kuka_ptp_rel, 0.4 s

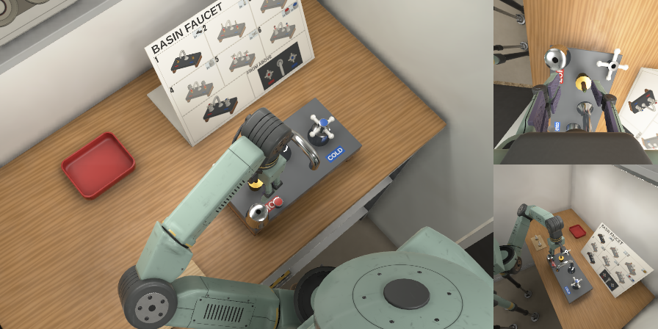R joints -55 109 52 124 51 107 0, 512 -74 156, -1 0 -100, 99 13 -1, 55. Torso joints 578. Base. Camera 222 269 1328, 27 -28 -92, -64 -77 5

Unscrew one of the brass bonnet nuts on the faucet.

PTP_REL {A1 2.57, A2 -1.04, A3 3.60, A4 -0.03, A5 3.78, A6 -1.15, A7 42.86}
